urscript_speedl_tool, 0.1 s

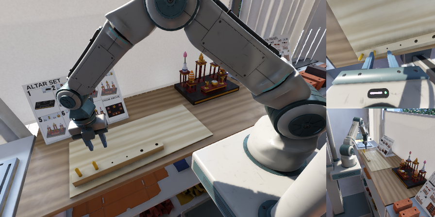R -268 451 394, 0 100 1, 96 0 27, 38. Base. Camera 587, -4 60 80, 100 6 0

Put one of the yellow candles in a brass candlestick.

speedl(in_tool([-0.080, -0.080, 0.061, -0.01, -0.05, 0.01]), a=5)
rq_move(167)
set_base([0.000, 0.000, 0.00])
